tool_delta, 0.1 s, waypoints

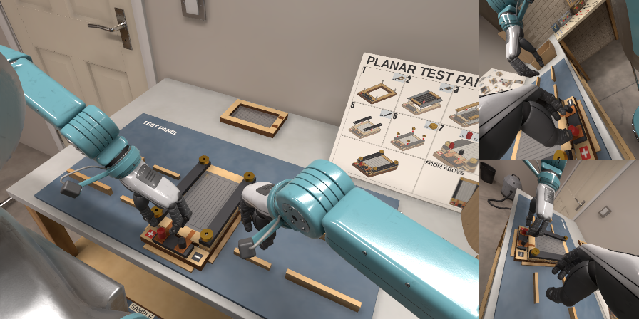R 33 479 343, 0 100 1, -37 0 93, 26, tips 15 26 124, 24 67 126, 7 67 125. L -145 530 402, 0 100 0, -97 0 22, 27, tips 14 -24 125, 24 -66 125, 6 -66 125. Base. Camera 614, 0 67 74, 100 0 0

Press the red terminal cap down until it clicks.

R501500500500500500499t500499500i500500500m500500500 L501512506500500500498t501497499i500500500m500500500 B500499500
